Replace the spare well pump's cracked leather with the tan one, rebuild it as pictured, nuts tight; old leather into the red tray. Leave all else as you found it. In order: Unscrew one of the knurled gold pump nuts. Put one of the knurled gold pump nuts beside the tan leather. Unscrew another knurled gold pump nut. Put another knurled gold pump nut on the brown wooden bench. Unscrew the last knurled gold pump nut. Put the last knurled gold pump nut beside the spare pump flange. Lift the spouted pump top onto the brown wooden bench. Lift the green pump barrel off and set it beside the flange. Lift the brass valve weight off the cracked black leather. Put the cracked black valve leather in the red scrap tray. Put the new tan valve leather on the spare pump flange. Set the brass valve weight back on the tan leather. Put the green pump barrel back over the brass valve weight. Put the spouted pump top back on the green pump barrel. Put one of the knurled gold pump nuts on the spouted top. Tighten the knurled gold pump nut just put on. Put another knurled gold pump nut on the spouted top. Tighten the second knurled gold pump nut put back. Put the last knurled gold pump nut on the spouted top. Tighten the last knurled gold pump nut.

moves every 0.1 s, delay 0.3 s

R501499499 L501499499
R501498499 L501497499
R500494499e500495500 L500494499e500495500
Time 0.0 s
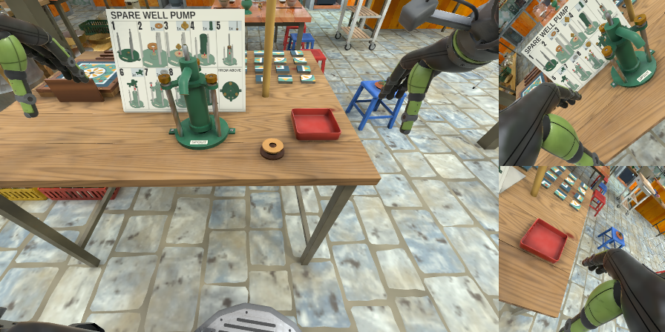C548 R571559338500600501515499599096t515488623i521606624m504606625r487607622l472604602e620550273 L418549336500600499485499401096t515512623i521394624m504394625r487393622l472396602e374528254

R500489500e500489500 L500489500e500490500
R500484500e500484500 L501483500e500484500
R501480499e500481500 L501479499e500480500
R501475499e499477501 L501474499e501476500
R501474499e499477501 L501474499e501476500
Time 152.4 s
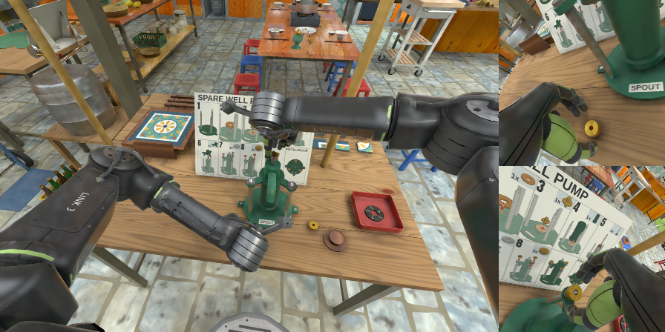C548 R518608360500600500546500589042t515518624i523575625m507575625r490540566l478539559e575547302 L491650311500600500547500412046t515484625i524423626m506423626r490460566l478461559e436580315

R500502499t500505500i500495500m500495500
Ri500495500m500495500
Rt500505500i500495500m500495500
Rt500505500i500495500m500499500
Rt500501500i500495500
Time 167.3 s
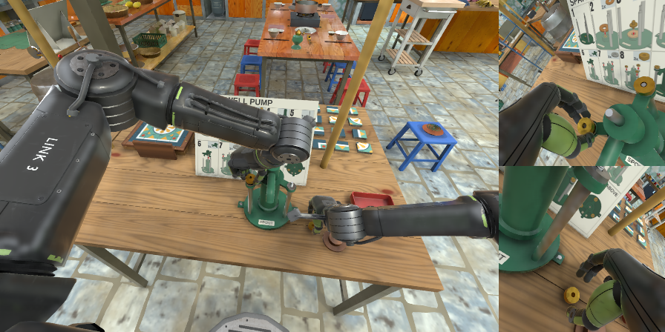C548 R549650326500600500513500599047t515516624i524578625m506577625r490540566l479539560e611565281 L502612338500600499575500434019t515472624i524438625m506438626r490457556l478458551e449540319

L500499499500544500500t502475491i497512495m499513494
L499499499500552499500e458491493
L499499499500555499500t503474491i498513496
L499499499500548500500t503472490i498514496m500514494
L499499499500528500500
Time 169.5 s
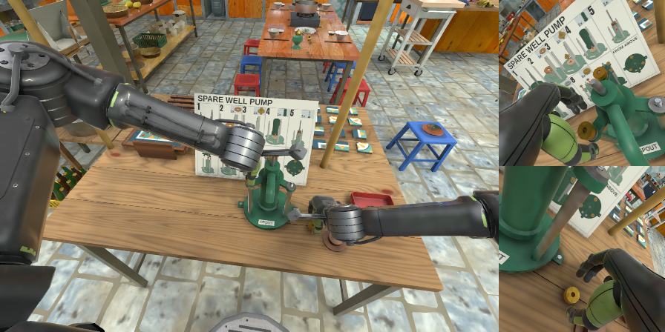C548 R549650326500600500513500599047t515516624i524578625m506577625r490540566l479539560e611565281 L502612341500600499502499400055t515488624i524418625m507418625r490460563l478460557e430536316

L489499515501497500500t499496500r500500502l501500501
L496499518500497500500t499492500
L506499517500497500500t501489500
L514499511501497500500t505487501l500501501e517499504
L518499500501497500500t508490501
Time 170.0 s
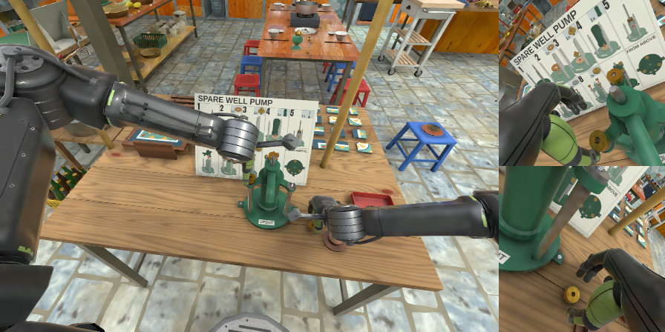C548 R550650326500600501513499599047t515516624i524578625m506577625r490540566l479539560e612565282 L498612347500600499508499400062t510496624i524418625m507419625r490460566l479460559e427538317

L518498491501497499500t513494501
L512499483500496499500t512502501
L502500479t507507501
L491500482500497500500t502508501
L483499490500497500500t499508500
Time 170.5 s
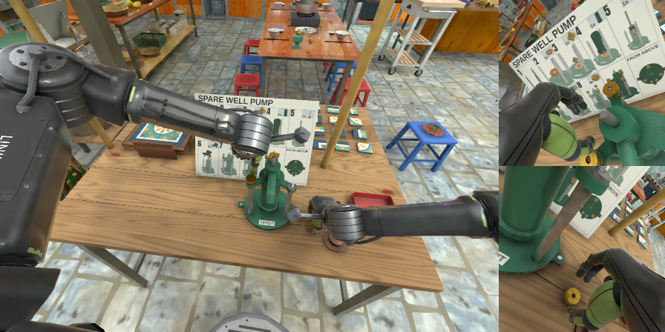C548 R549650326500600500513500599047t515516624i524578625m506577625r490540566l479539560e611565281 L504612347501600500513500401044t518478624i524418625m507419625r490460566l479461560e434537317

L480500499500497500500t495507500
L481500507500497501500t493505500e488497497
L486500514500497501500t491499500
L494499518500497500500t490492500
L504499517500496500500t492485500
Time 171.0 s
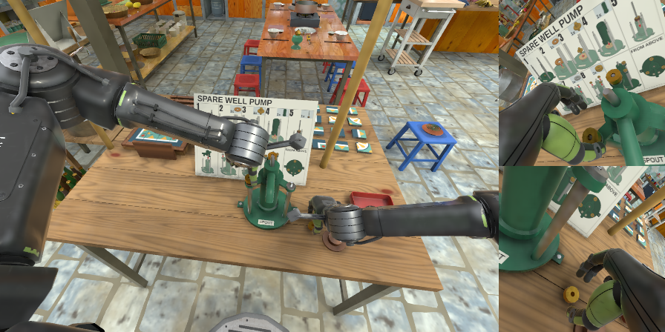C548 R549650326500600500513500599047t515516624i524578625m506577625r490540566l479539560e611565281 L498613344501600500518500402063t523497624i524418625m507419625r490460566l479461560e430537317

L512498513501496500500t499482500
L518498504501497499500t507482500
L518499494501497499500t512488500
L513499485501496499500t517495501
L505499479500496500500t514505502
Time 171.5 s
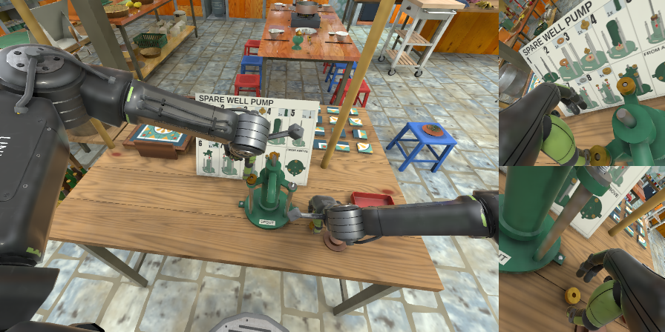C548 R550650326500600500513500599047t515516624i524578625m506577625r490540566l479539560e612565281 L500613350500600499523500403055t502488623i524418625m507419625r490460566l479461560e433538317

L494500480499497500500t509512503
L486500485499497500500t503519503e492497498
L480501495500497500500t496520503e488496497
L480501504500497501500t494517501e488500498
L484501512500497501500t489509501e492501499
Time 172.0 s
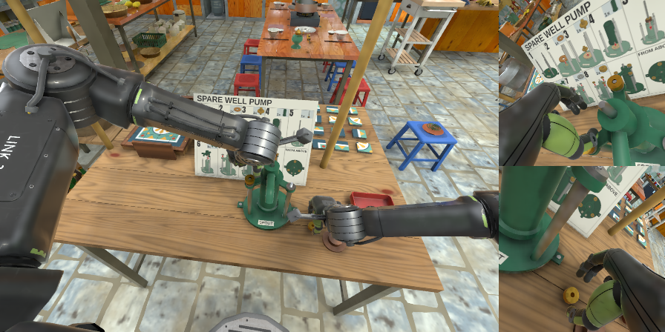C548 R549650326500600500513500599047t515516624i524578625m506577625r490540566l479539560e611565281 L501612343501600500529500404040t526474623i524418625m507419625r490460566l479461560e435538317

L492501517500497501500t488499501e499503501
L501500518500497501500t486491501e507502502
L508500514500497501500t487482501
L510500507501496501500t487476500
L509500498501496500500t486473499
